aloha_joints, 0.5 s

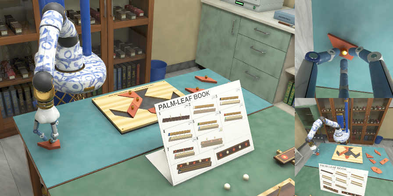R joints 28 49 -2 79 1 52 -102, 546 -269 46, 0 0 -100, 31 95 0, 22, tips 0 -19 146, 17 10 146, -16 9 147. Torso joints 534. Base. Camera 1629 -526 849, -72 48 -50, 53 85 4
[0.485, 0.854, -0.029, 1.380, 0.023, 0.905, -1.778, 0.16, 0.000, -0.019, 0.146, 0.017, 0.010, 0.146, -0.016, 0.009, 0.147, 0.534, 0.000, 0.000, 0.000]

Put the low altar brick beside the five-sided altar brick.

[0.487, 0.878, -0.027, 1.386, 0.022, 0.874, -1.777, 0.00, 0.000, -0.013, 0.146, 0.011, 0.006, 0.146, -0.009, 0.004, 0.147, 0.534, 0.000, 0.000, 0.000]
